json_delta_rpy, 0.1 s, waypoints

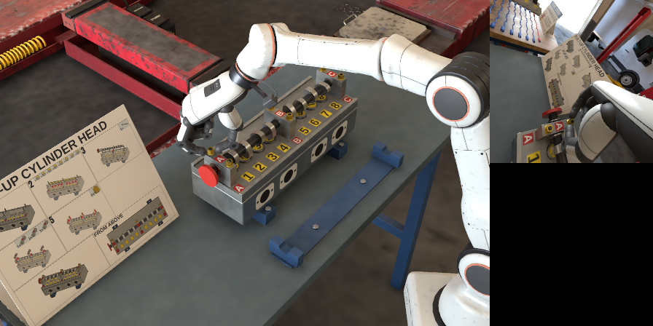R 632 -277 185, 0 0 -100, 98 20 0, 8, tips 24 44 154, 27 83 157, 9 63 99, -14 59 88, -31 58 79. Base. Camera 478 805 1178, 5 -73 -68, -100 -7 0

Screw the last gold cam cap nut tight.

{"arm": {"position": {"x": 0.3, "y": -0.7, "z": -0.5}, "rotation": {"roll": 0.1, "pitch": -0.1, "yaw": -0.6}, "grip": 0.02, "thumb": {"thumb_x": -12.0, "thumb_y": 4.0, "thumb_z": 0.0}, "index": {"index_x": 11.0, "index_y": -4.0, "index_z": 0.0}, "middle": {"middle_x": 0.0, "middle_y": 0.0, "middle_z": 0.1}, "ring": {"ring_x": 0.0, "ring_y": 0.0, "ring_z": 0.2}, "little": {"little_x": 0.7, "little_y": 0.1, "little_z": -1.0}}, "base": {"forward": 0.1, "left": -0.1, "turn_left": 0.0}}
